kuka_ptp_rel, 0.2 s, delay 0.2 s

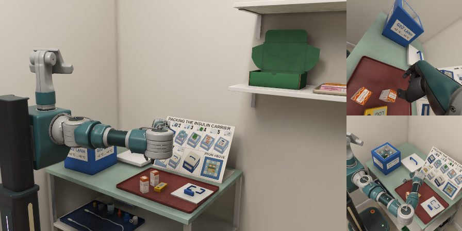R joints 93 82 -98 119 106 -52 -40, 440 -230 127, 11 -3 -99, 37 93 1, 20, tips 15 22 124, 15 72 125, 7 44 74, -10 40 66, -22 39 59. Torso joints 624. Base. Camera -716 -1089 677, 83 52 -22, 54 -84 2

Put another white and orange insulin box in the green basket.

PTP_REL {A1 -0.52, A2 0.44, A3 0.13, A4 -1.24, A5 1.70, A6 -0.84, A7 -3.53}
GRIP(20.0)
